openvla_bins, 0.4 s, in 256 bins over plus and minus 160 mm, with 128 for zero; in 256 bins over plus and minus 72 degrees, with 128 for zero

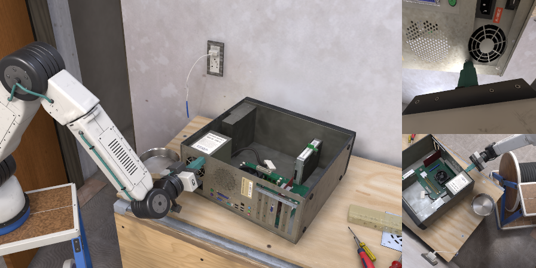R -1 82 1158, 59 -45 67, -76 -3 65, 0. Camera 1725, 0 -84 -54

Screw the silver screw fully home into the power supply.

125 123 126 125 130 125 35
